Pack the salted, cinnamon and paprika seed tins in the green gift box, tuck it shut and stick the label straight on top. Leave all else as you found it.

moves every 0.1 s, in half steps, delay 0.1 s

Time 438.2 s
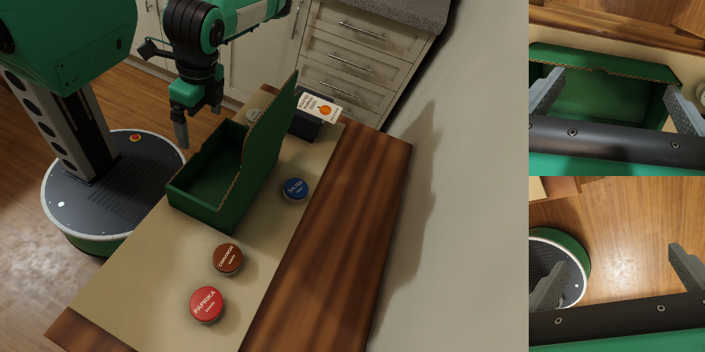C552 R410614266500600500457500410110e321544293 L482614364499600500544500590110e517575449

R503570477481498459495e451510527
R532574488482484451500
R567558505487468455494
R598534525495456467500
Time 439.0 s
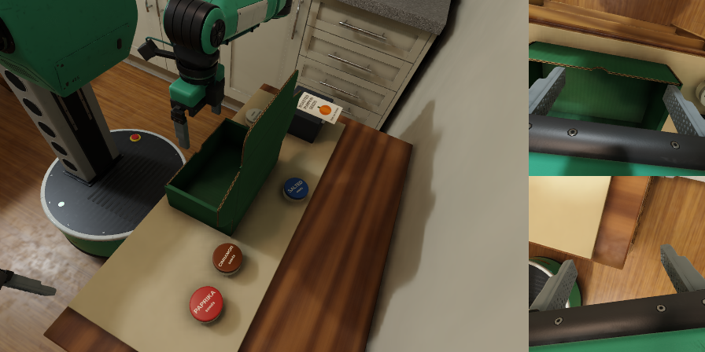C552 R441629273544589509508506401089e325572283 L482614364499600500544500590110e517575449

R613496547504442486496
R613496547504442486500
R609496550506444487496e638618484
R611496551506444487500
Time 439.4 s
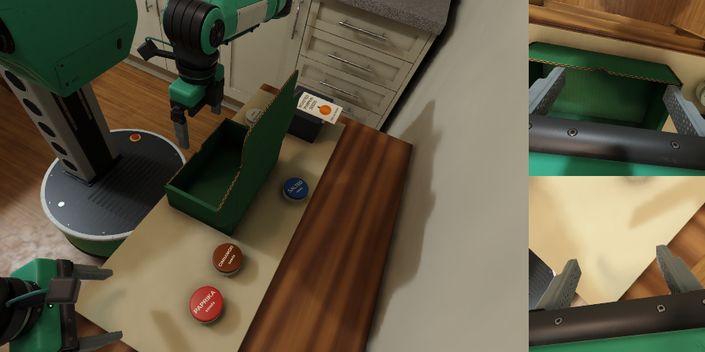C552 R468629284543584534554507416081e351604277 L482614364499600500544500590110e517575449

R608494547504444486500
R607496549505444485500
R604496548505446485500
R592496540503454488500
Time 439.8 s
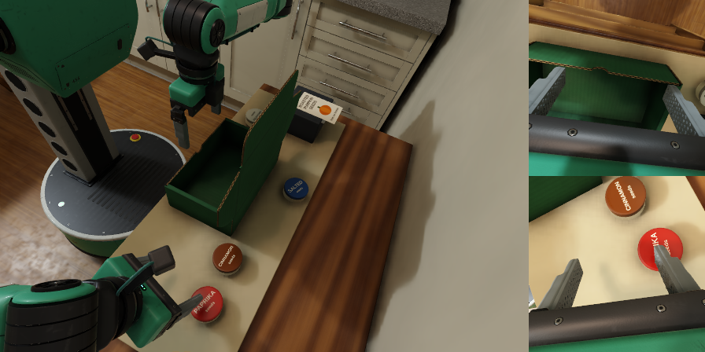C552 R489628293534579552581503442081e383615279 L482614364499600500544500590110e517575449

R571496531502464490500
R538496519501480494500
hold
R497496501
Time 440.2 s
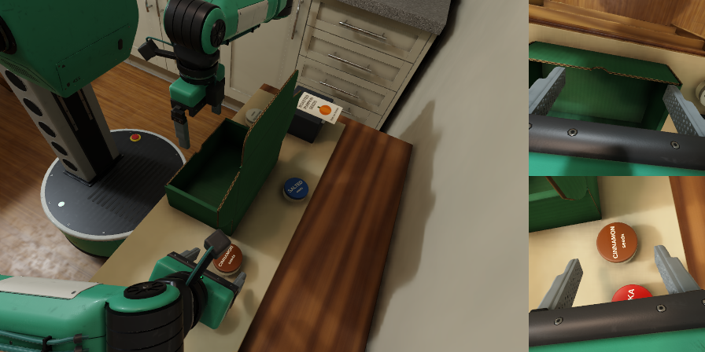C552 R499628297528577558590500457081e396616283 L482614364499600500544500590110e517575449

hold
hold
hold
hold
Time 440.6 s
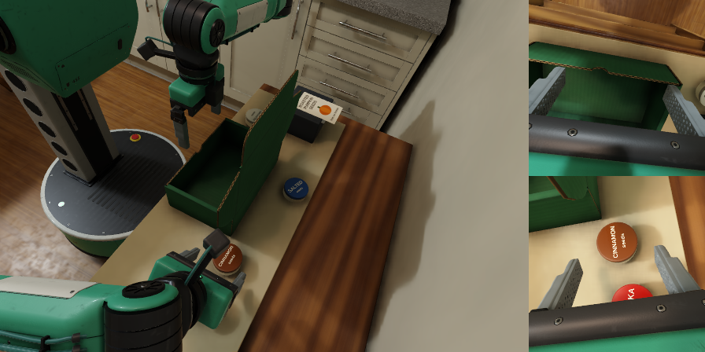C552 R499628297528577558590500456081e396616282 L482614364499600500544500590110e517575449

R497496503
hold
hold
hold
Re502488496
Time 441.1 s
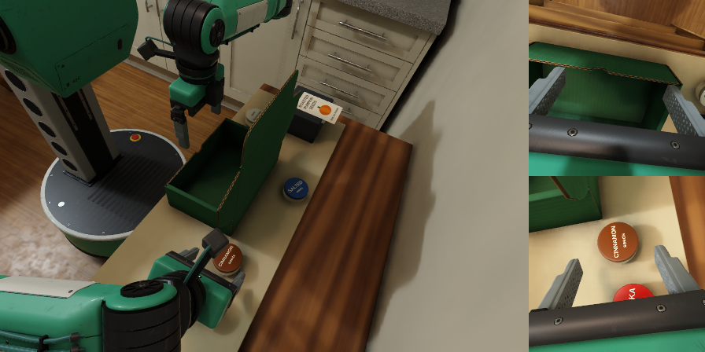C552 R498628297528577558590500456081e396616282 L482614364499600500544500590110e517575449

Re496474489
R499496502e493466486
Re493466486
hold
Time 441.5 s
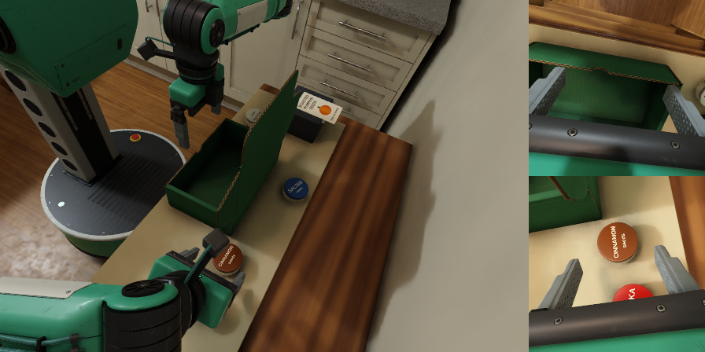C552 R498628297528577558590500456081e393609280 L482614364499600500544500590110e517575449

Re501492498
R499498502
hold
hold
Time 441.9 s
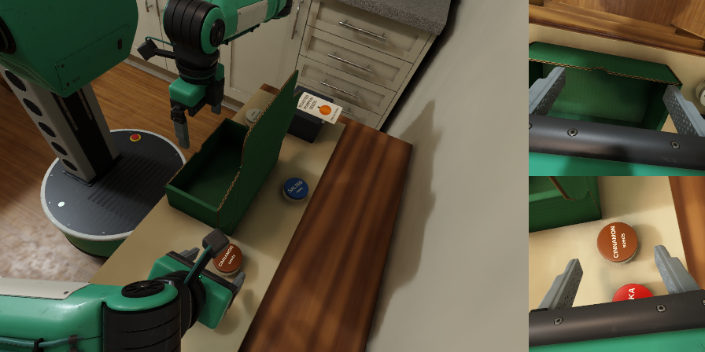C552 R498628297528577558590500456081e393608279 L482614364499600500544500590110e517575449

R505514518 L518498523501476498495e508470527
R512532533500500500497 L536500546500450496490e515460555
R514538539 L546498559499438497500
R512534532 L548500560499436497495
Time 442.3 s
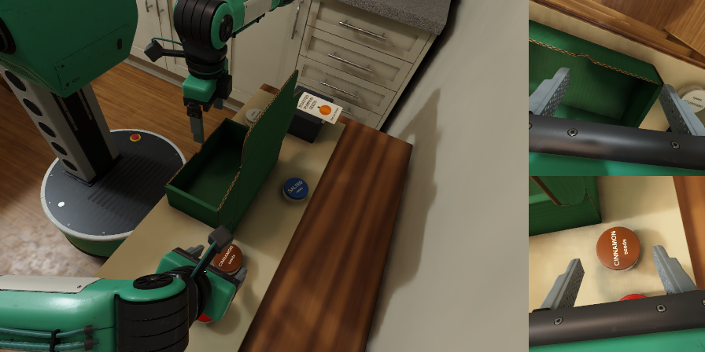C552 R501635303528577558590500456078e394611280 L490614373501600501510499600095e519570458

R511530525 L549498558502434496500
R510526522500500500475 L545498557502436496495
R504516515 L545500557500436496500
L547500558500436496494
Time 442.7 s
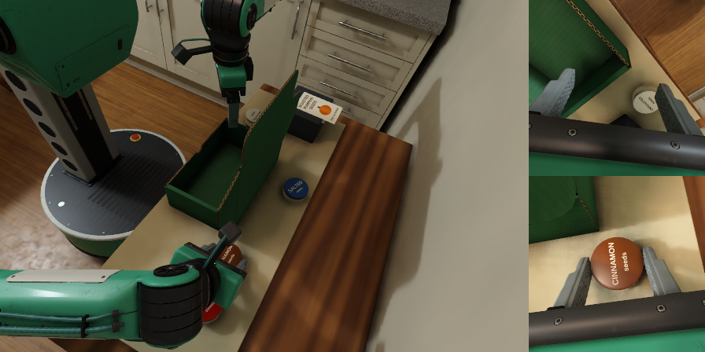C552 R502639306528577558590500456056e395614281 L500615385504600502462499593084e522569471

L547500558502434496500
L547500558501436498496
L545500557501440498500
L538500552502448496500
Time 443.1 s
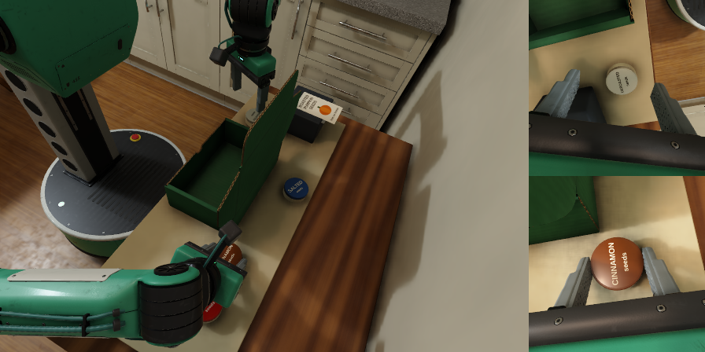C552 R502639306528577558590500456056e395614281 L510615397504600505425499566080e523569484

L521498531501470498500
L506498511
hold
L500498500501500498500
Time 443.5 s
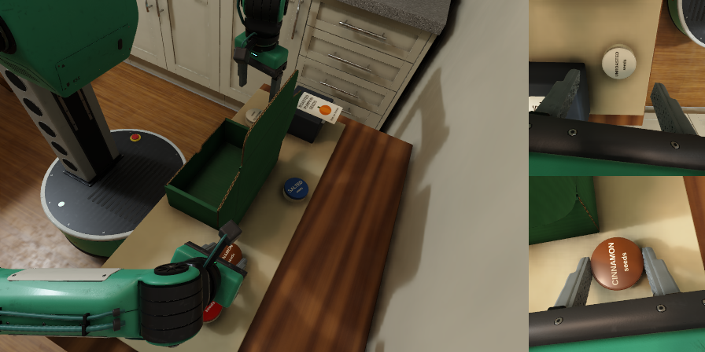C552 R502639306528576558590500456056e395614281 L512615399504600506419500559080e523569488

hold
L499498502
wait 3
L498498504
hold
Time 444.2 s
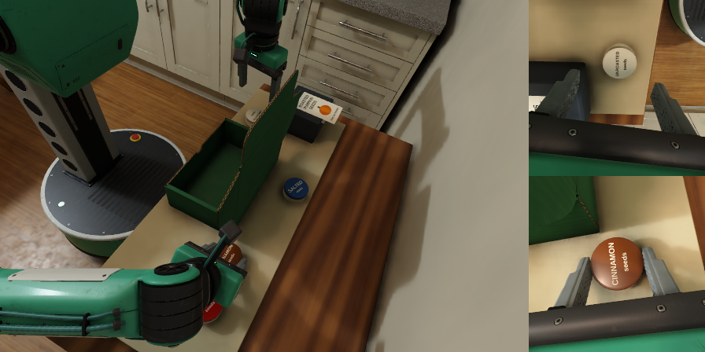C552 R502639306528576558590500456056e395614281 L512615399504600506419500559080e523569488

hold
hold
R492466503500506500500 L529496504497474501500
R481432505500516500500e476472485 L560494507497448501500
R454418506498538499500 L576494511497434501500
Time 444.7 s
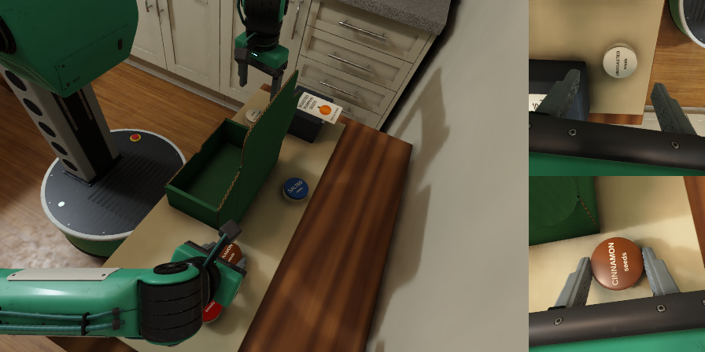C552 R501635306530576557588500453056e392611280 L516615400503600506412500548080e523569489

R428432510499558502500 L575494509498430499500
R428442525500568500500 L572494505500430500500
R447446542500570500500 L572494501500428500500e499490487
R476456566502570501500 L564496498501430503500
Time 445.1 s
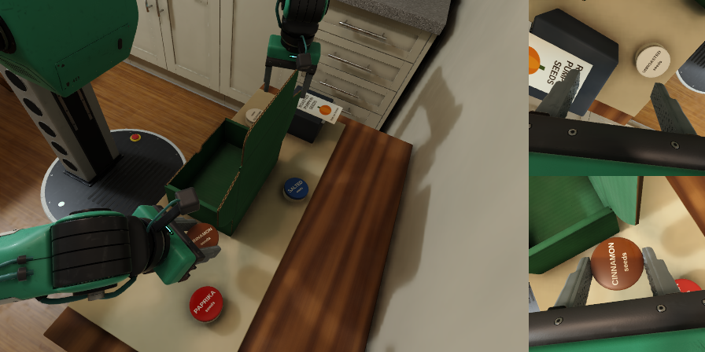C552 R487619311553577535555499417056e370604275 L534613401499600506400499491080e523568489

R497462582502572501500 L556496492505430504500
R518476593500572500500 L547498483508430508500
R534490596500572500500 L536498477508430508500
R547504597500572500500 L528500471509432508500
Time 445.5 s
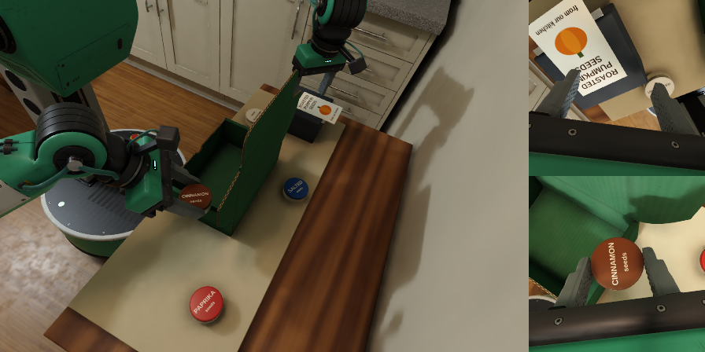C552 R489614327563577508513499401056e384604276 L544613398491599508415496448080e523568481

R553510598500572500500 L519500467510432511500
R548512589501564498500 L511502459511432514500
R539510571499550497500 L507506455511432516500
R520506544498530499500 L498510445508432517500
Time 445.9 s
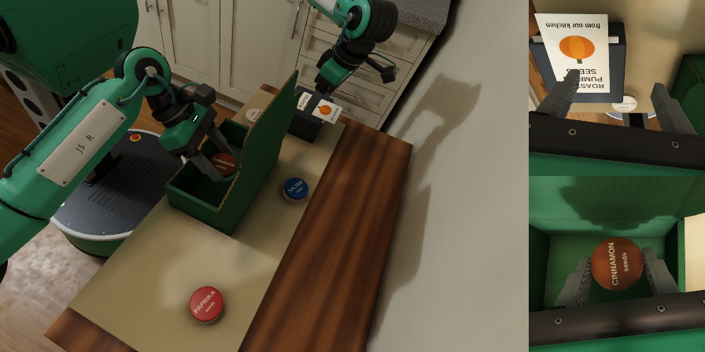C552 R500617348559577475461500408056e419609290 L549614388475597508458496409080e521569467

L495514437506432516500
L487520425504432515500
L482526416502432516500
L477536409498430519500
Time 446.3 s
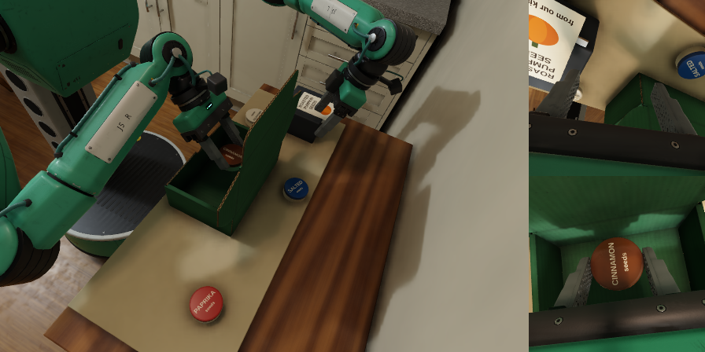C552 R501617350558577472457499410056e423609293 L547618374463593497502498400080e518574454

L475538406496432518500
L476536411497438516500
L478528425496448514500
L486516457497470507500
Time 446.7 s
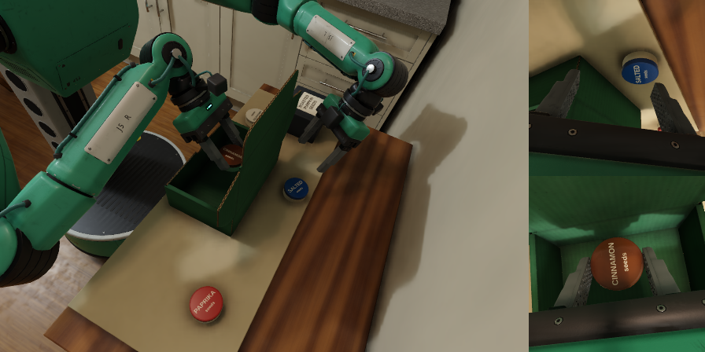C552 R501617350558577472457499410056e423609293 L543626355458587477548500412080e516581447

hold
L497498501
hold
hold
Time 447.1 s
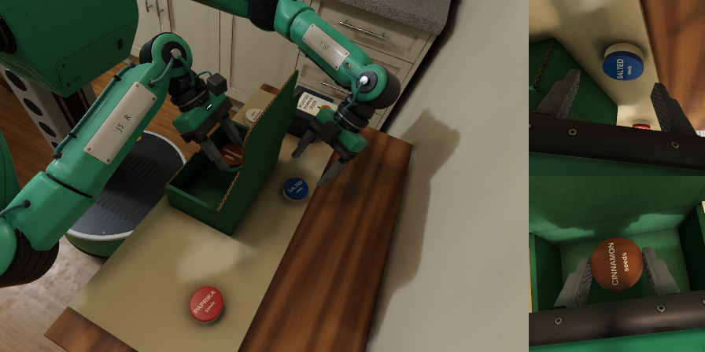C552 R501617350558577472457499410056e423609293 L542627351458586472555500417080e516582446

hold
hold
L497496503
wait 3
R511530500501502498500e494512499 L497520492500496500500
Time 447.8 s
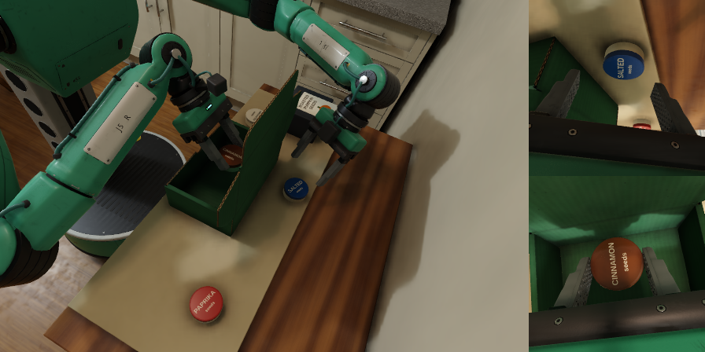C552 R501617350558577472457499410056e423609293 L541627351458586472555500417080e516582447

R523562497 L494540484501492498500
R525578493 L488546482
R520576494 L486536487500496500497
R515560496 L482532490500498500497
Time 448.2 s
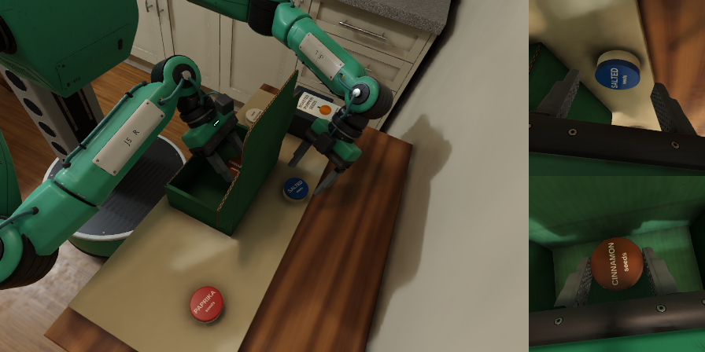C552 R506630349558577472456500410056e420616293 L540635348459587471558500419080e515586445

R510540498 L485526494
R504518500 L490516498
hold
hold
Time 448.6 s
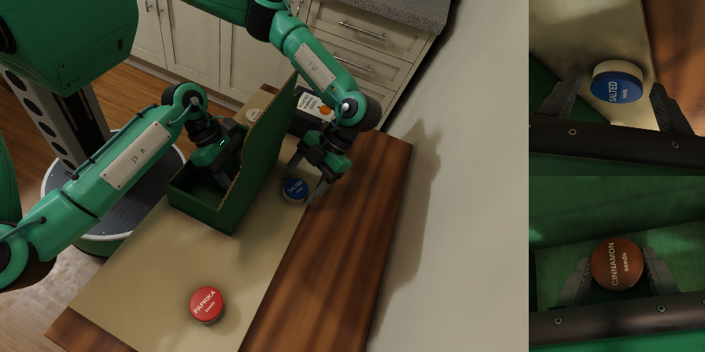C552 R508638348558576472456500410056e418619294 L538640346460587471559500419077e515588444

R499502502499500502511 L499498502500500500476
hold
R500500500
hold
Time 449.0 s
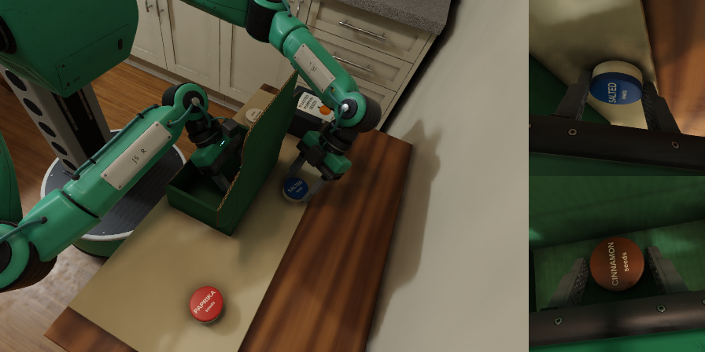C552 R508638348558577472456500410067e418619294 L538640346460587471559500419056e515588444

hold
hold
R490464507e508482497 L505464518499508497500
R481430509e515466496 L512432538500520496500
R473412508502498501500e512460492 L520426563502540490500
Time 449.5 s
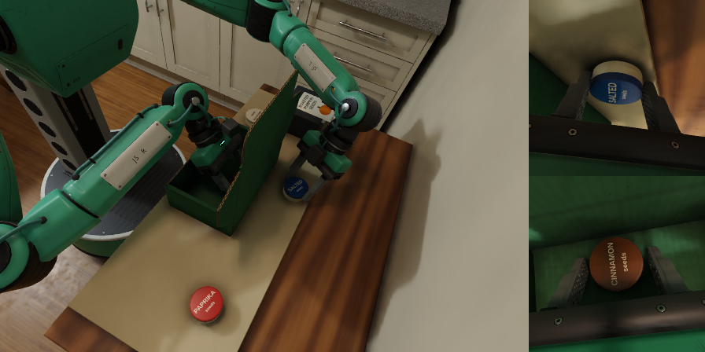C552 R506631348558577471456500410067e420615293 L539633350459587473553499415056e516584446

R470416493503496503503e500458485 L525440578504560486500
R469432460503492508500 L527450582503568484500
R467454426503488514500 L526454581503570484500
R465474406505482518500 L520456583501570483500
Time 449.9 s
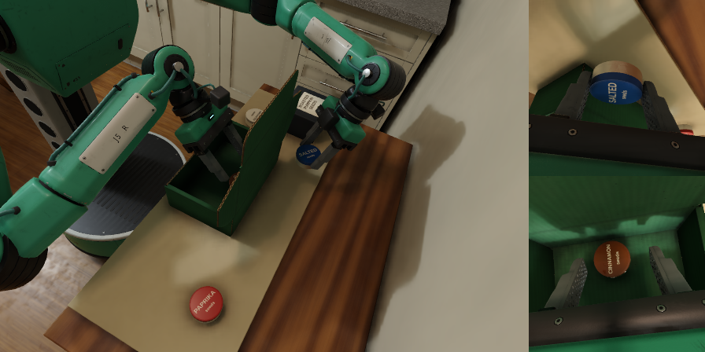C552 R500618343556579475460500408070e414607287 L545623364461592491515497401056e517576449

R467488396507480518505 L514460583499570482500
R468496394506480520500 L507466579496568483500
R472502394506478522504 L499470576494568484500
R477510394507476523500 L491476575493570486500
